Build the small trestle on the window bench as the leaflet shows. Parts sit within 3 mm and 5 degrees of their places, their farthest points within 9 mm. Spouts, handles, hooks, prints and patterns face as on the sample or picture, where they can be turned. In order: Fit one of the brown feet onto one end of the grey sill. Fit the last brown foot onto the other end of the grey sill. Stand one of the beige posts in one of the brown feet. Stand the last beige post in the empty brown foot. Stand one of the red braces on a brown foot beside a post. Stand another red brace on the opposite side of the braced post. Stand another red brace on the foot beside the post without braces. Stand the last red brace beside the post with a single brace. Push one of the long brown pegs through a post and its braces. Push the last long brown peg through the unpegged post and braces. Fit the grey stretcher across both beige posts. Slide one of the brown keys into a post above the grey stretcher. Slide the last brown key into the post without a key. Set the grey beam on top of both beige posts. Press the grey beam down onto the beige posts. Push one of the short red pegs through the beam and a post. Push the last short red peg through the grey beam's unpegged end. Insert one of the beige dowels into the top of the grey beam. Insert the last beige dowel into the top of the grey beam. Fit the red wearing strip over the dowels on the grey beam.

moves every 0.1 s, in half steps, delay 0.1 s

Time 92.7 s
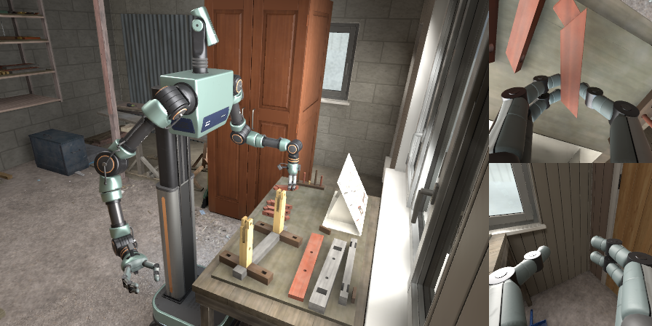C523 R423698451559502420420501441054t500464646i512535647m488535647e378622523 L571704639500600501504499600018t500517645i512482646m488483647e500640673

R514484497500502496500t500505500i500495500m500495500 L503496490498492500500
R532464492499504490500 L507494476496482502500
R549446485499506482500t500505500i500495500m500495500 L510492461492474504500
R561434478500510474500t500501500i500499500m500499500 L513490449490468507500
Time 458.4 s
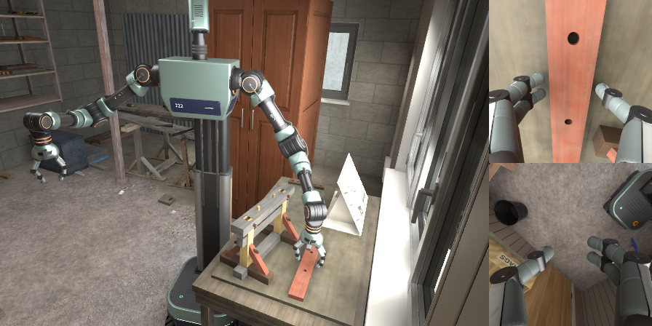C523 R310646536500600500587500549045t500469646i512530647m488530647e329601612 L572720506500600500408500540065t500542645i512460647m488459647e556619572

Lt500495500i500505500m500505500
Lt500495500i500505500m500505500
Lt500495500i500505500m500505500
Lt500495500i500505500m500505500
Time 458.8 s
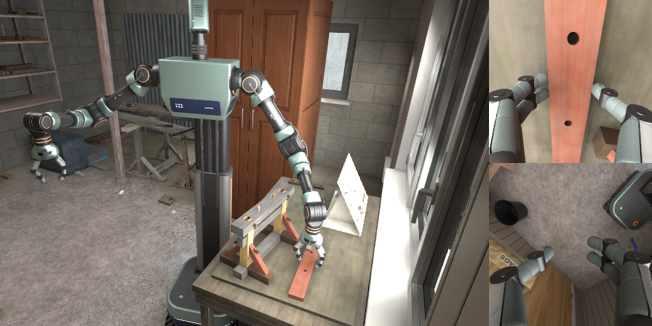C523 R310646536500600500587500549045t500469646i512530647m488530647e329601612 L572720506500600500408500540054t500536646i512465647m488465647e556619572

Lt500499500i500501500m500501500
Lt500487497i500509498m500509498
R504500503 Lt500475493i500519496m500518496
R518508503500502500500 Lt500467488i500526493m500525493
R534518505500504502500 L500498502500500498500m500525493
R553528508498506502500 Lt500467488i500527493m500527493
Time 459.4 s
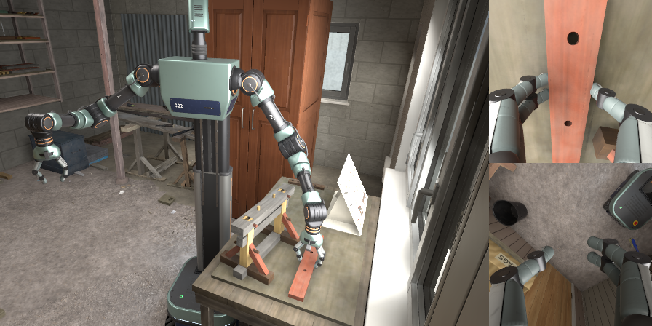C523 R313648536500600500588500548045t500469646i512530647m488530647e330603613 L572720506501600500408501540050t500533645i512466646m488466646e555619572

R570536509498508502500 L500496502i500527492
R578544508498508502500 L500480502
R580546508500508502500 L502460500
R578542508500508502500 L502446500
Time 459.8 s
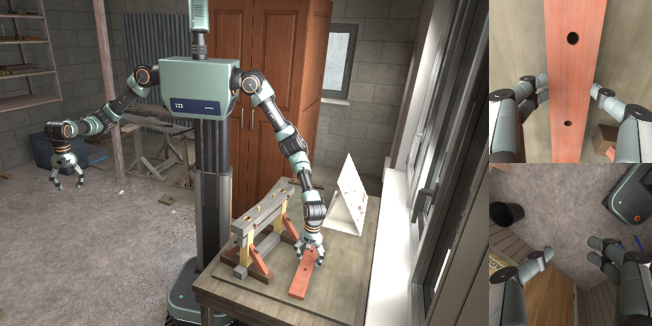C523 R329657538498600499591502542045t500469646i512530647m488530647e339612616 L572716506501600500408501540050t500533645i512467646m488467646e558618574

R574540507498508502500 L498436498500504500500
R556532506498506502500 L496428487500512498500
R538522506500506502500 L495420477501520496500
R517510505 L493412469501526496500
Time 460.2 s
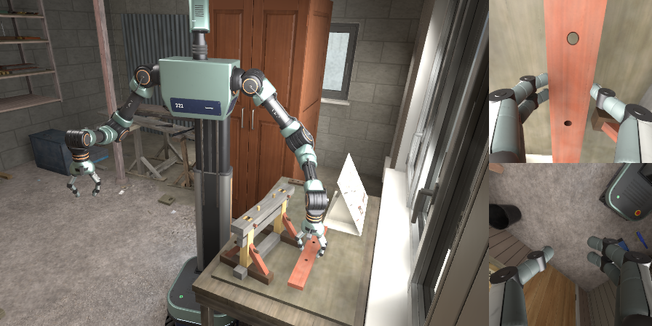C523 R342664539496600498593504537045t500469646i512530647m488530647e351622617 L572701503503600500412503547050t500533645i512467646m488467646e565612577

R504502503 L491406466501528494500
L491402464501530494500
L491404466501530494500
L493404465501530494500
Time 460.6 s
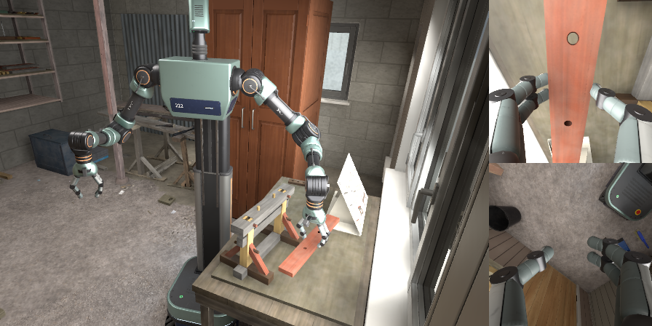C523 R342665539496600499593504537045t500469646i512530647m488530647e351622617 L570681495507600500425506566050t500533645i512467646m488467646e571604573

L493404467501530494500
L493406467501530494500
L491404464501532494500
L491406466501530494500
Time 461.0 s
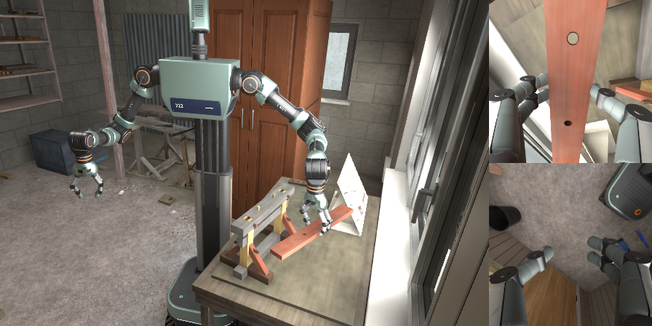C523 R342665539496600499593504537045t500469646i512530647m488530647e351622617 L569661487512599498442508581050t500533645i512467646m488467646e574598567

L493412469501526494500
L493430477501520496500
L496450485500516498500
L499472494
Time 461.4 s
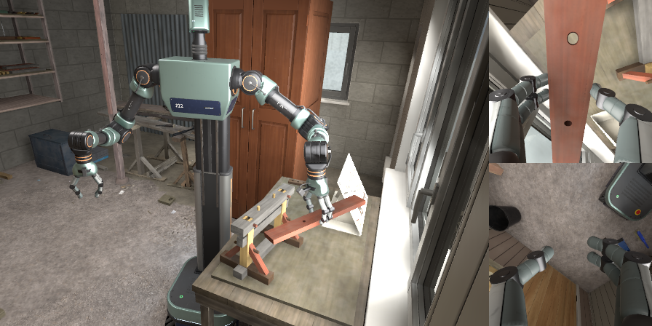C523 R342665539496600499593504537045t500469646i512530647m488530647e351622617 L567647481514599497456509589050t500533645i512467646m488467646e574596562

L500490502500502498500
hold
hold
hold
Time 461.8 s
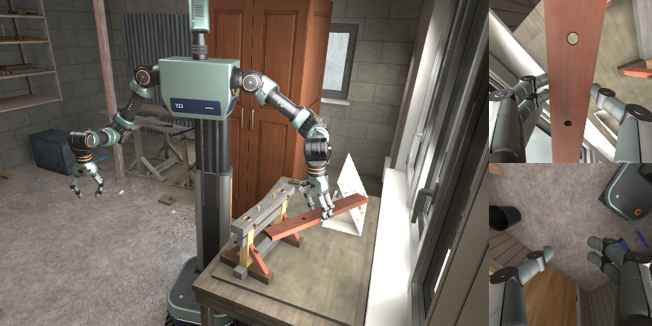C523 R342665539496600499593504537045t500469646i512530647m488530647e351622617 L568646481515599497457509590050t500533645i512467646m488467646e574596561

R500500502
L497496504
hold
L497496504
